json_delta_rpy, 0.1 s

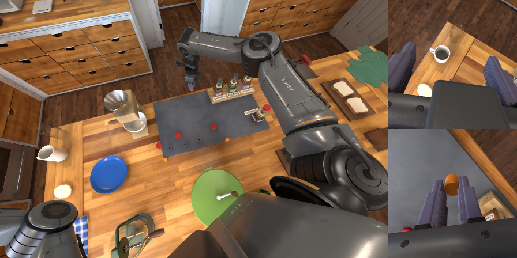R 620 -360 1048, 1 -1 -100, 56 -83 1, 19. L 685 472 1423, 71 0 -70, 0 -100 0, 94. Base. Head -39 69. Camera 203 -35 1689, 28 -23 -93, -63 -77 0

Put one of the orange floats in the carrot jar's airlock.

{"right": {"position": {"x": -9.6, "y": -15.7, "z": 13.0}, "rotation": {"roll": -0.1, "pitch": -0.1, "yaw": -1.8}, "grip": 0.18}}
